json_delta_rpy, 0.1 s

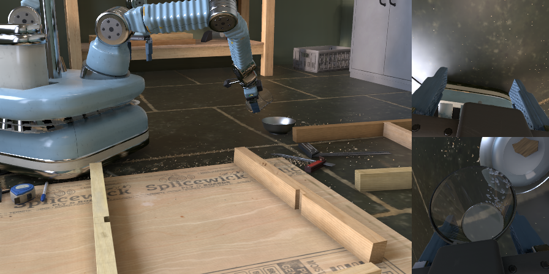R 596 -482 127, 67 4 -74, -67 -39 -63, 75. L 451 -9 305, 0 0 -100, 0 -100 0, 94. Camera -1192 -1176 523, 85 44 -28, 46 -89 -1

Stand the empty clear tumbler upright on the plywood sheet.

{"right": {"position": {"x": -23.9, "y": -3.6, "z": 0.6}, "rotation": {"roll": -2.1, "pitch": 0.0, "yaw": 1.2}, "grip": 0.69}, "left": {"position": {"x": 0.0, "y": -0.2, "z": 0.0}}}
